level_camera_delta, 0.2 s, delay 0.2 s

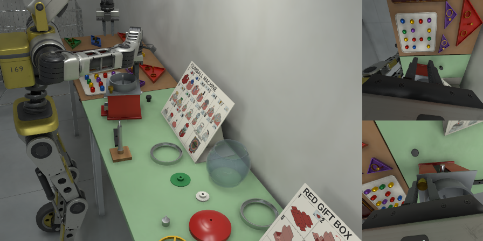R -176 854 1720, 0 100 0, 30 0 -95, 23. L -330 718 1897, 0 100 0, 99 0 13, 26. Base. Camera 1024, 3 54 84, 100 -5 0

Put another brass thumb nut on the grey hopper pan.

R500501500500504500510 L500500500 B500500500
